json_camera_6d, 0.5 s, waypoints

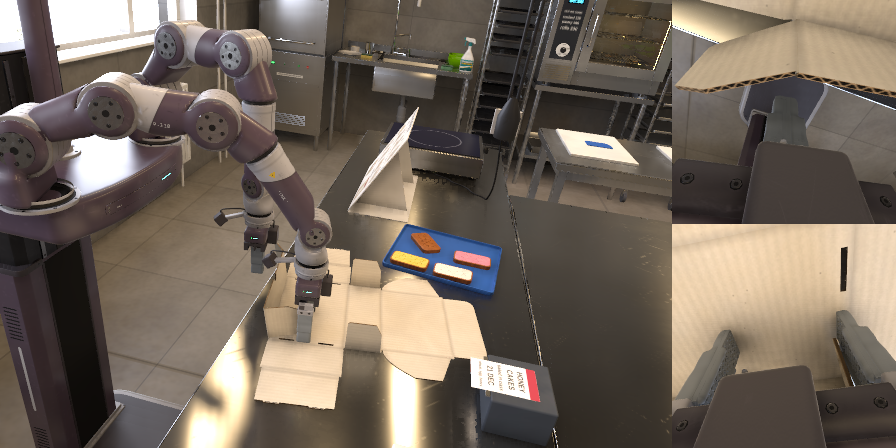R -63 206 1072, -9 89 45, -6 45 -89, 93. L -191 105 1221, -9 88 46, -6 46 -89, 0. Base. Camera 691, 9 -89 -46
{"right": {"position": [-0.063, 0.206, 1.072], "rotation": [0.994, 0.110, -0.009, -0.058, 0.450, -0.891], "gripper": 0.093}, "left": {"position": [-0.191, 0.105, 1.221], "rotation": [0.994, 0.109, -0.008, -0.057, 0.455, -0.889], "gripper": 0.000}, "base": [0.000, 0.000, 0.000]}

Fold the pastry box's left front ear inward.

{"right": {"position": [-0.064, 0.215, 1.075], "rotation": [0.993, 0.114, -0.010, -0.059, 0.432, -0.900], "gripper": 0.094}, "left": {"position": [-0.168, 0.097, 1.245], "rotation": [0.993, 0.117, -0.023, -0.075, 0.454, -0.888], "gripper": 0.000}, "base": [0.000, 0.000, 0.000]}
